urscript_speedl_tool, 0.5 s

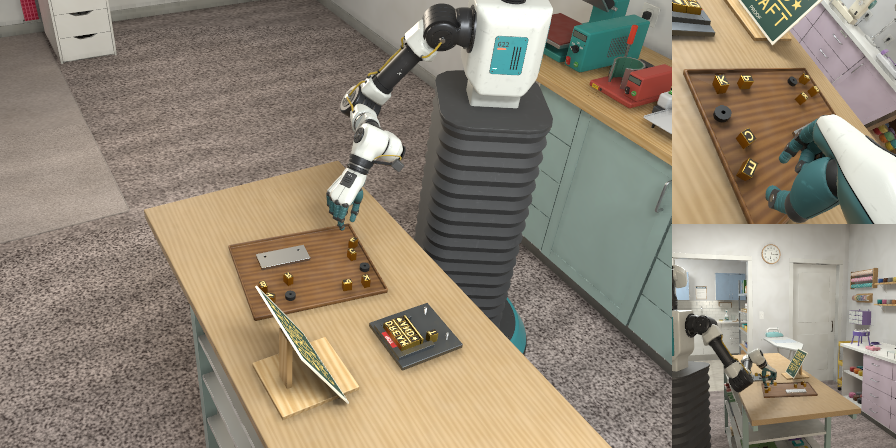R 78 1132 1474, 1 100 -1, -60 0 -80, 17, tips 15 24 124, 15 70 125, 6 43 74, -10 41 67, -22 39 60. Base. Camera 1204, 3 61 79, 100 -4 0

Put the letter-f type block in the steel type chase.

speedl(in_tool([0.050, 0.010, 0.062, 0.00, 0.00, -0.02]), a=5)
rq_move(208)
set_thumb([0.000, 0.000, 0.000])
set_index([0.000, 0.000, 0.000])
set_middle([0.000, 0.000, 0.000])
set_ring([0.000, 0.000, 0.000])
set_little([0.000, 0.000, 0.000])
set_base([0.000, 0.000, 0.000])
